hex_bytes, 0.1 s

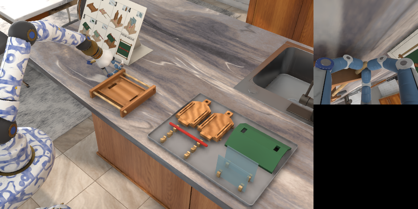R -191 999 1364, 55 79 26, 48 -56 67, 9, tips 0 -14 132, 10 6 132, -9 6 132. Base. Camera 1941, 0 67 74, 100 0 0

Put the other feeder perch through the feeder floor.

7EF80180A7FD8087F3FFF800800800800800800800800800800800800
